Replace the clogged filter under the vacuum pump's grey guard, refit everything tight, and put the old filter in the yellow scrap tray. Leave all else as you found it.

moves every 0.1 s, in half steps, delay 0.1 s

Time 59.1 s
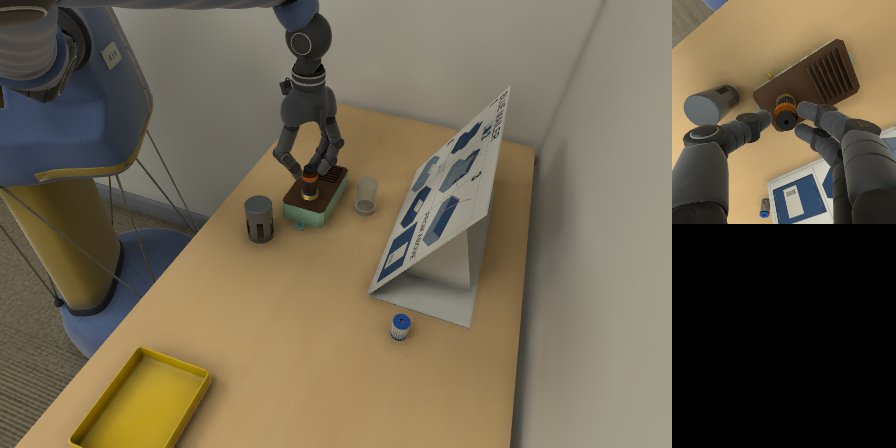C544 R486639440500600500587500550030t500473676i515525678m485525678e424523355

R497498503500566500500t500511500
R497496503500538500500t500502499i500499499m500498499
R497498503500506500500t500508495i500494496m500492495
R498498501500468500500t500517491i500487494m500485493
R498496501500436500500t500520490i500484493m500483492
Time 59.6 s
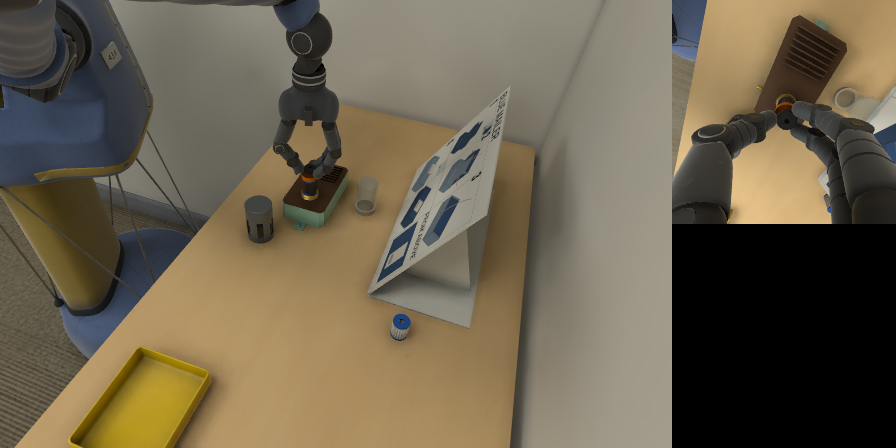C544 R486639440500600500600500506016t500481676i515519677m485519678e423521357

R498494501500416500500
R498494501500408500500t500521491i500482494m500481493
R498494501500404500500e497500497
R499494503500404500500
R501496502500404500500t500521490
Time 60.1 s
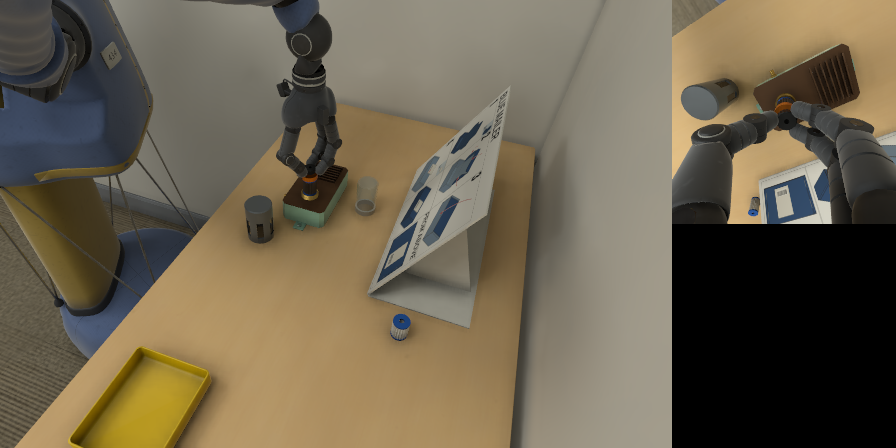C544 R486639440500600500570500572013t500482675i515517677m485518678e422519358

R499496503498404501500
R499496503498404501500e500496504
R501496502499404503500
R501494502501404502500
R500494504500406500500e503498501
